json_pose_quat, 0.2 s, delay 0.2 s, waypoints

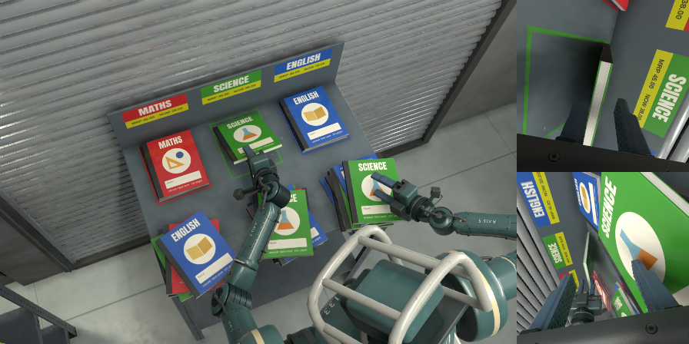R 421 -273 996, 85 36 -38, -35 -15 -93, 65. L 657 26 971, 90 3 -44, 44 1 90, 28. Base. Camera -15 287 2302, 41 -18 -90, -37 -93 2
{"right": {"position": [0.421, -0.273, 0.996], "rotation": [0.464, -0.691, 0.460, -0.309], "gripper": 0.065}, "left": {"position": [0.657, 0.026, 0.971], "rotation": [0.366, 0.591, 0.609, 0.382], "gripper": 0.028}, "base": [0.000, 0.000, 0.000]}

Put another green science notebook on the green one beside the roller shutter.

{"right": {"position": [0.383, -0.273, 0.997], "rotation": [0.463, -0.692, 0.462, -0.306], "gripper": 0.066}, "left": {"position": [0.657, 0.026, 0.966], "rotation": [0.359, 0.595, 0.614, 0.375], "gripper": 0.054}, "base": [0.000, 0.000, 0.001]}
